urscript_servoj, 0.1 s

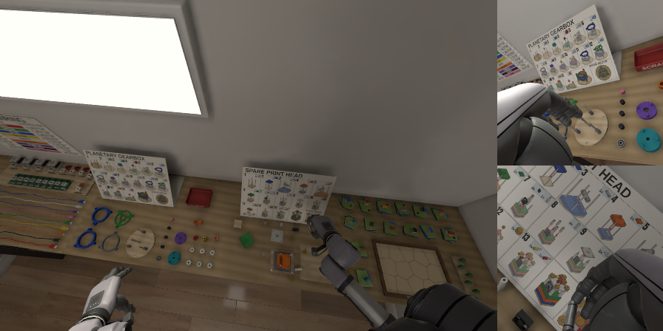R joints -43 14 116 -19 -39 48, 250 -366 141, 7 -2 -100, 92 -39 7, 24, tips 15 28 124, 23 72 126, 5 62 123, -12 62 122, -31 63 109. L joints -19 19 133 11 -76 14, 369 320 271, 0 0 -100, -100 0 0, 96, tips 15 12 123, 26 -105 124, 5 -106 125, -16 -106 122, -40 -102 103. Torso joints 762. Base. Head -28 58. Camera 221 -32 961, 47 -25 -85, -47 -88 0
servoj([-0.7481, 0.2519, 2.0210, -0.3389, -0.6832, 0.8327]) # right
rq_move(191) # right
set_thumb([0.015, 0.028, 0.124]) # right
set_index([0.023, 0.072, 0.126]) # right
set_middle([0.005, 0.062, 0.123]) # right
set_ring([-0.012, 0.062, 0.122]) # right
set_little([-0.031, 0.063, 0.109]) # right
servoj([-0.3323, 0.3365, 2.3282, 0.1909, -1.3279, 0.2357]) # left
rq_move(0) # left
set_thumb([0.015, 0.012, 0.123]) # left
set_index([0.026, -0.105, 0.124]) # left
set_middle([0.005, -0.106, 0.125]) # left
set_ring([-0.016, -0.106, 0.122]) # left
set_little([-0.040, -0.102, 0.103]) # left
set_torso([0.762])
set_base([0.000, 0.000, 0.0000])
set_head([-0.4879, 1.0125])

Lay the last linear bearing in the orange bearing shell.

servoj([-0.7149, 0.1711, 2.0190, -0.4185, -0.7473, 0.8876]) # right
rq_move(230) # right
set_thumb([0.017, 0.041, 0.121]) # right
set_index([0.022, 0.058, 0.123]) # right
set_little([-0.032, 0.064, 0.109]) # right
servoj([-0.3327, 0.3465, 2.3282, 0.1953, -1.3261, 0.2422]) # left
